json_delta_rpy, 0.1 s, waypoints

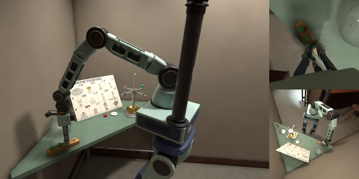R 486 266 48, 0 0 -100, 80 -60 0, 16. Base. Camera -226 706 658, 50 -80 -35, -84 -54 5

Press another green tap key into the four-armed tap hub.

{"arm": {"position": {"x": 0.1, "y": -1.6, "z": 20.0}, "rotation": {"roll": 0.0, "pitch": 0.0, "yaw": -0.3}, "grip": 0.00}, "base": {"forward": -0.5, "left": -0.2, "turn_left": 0.0}}
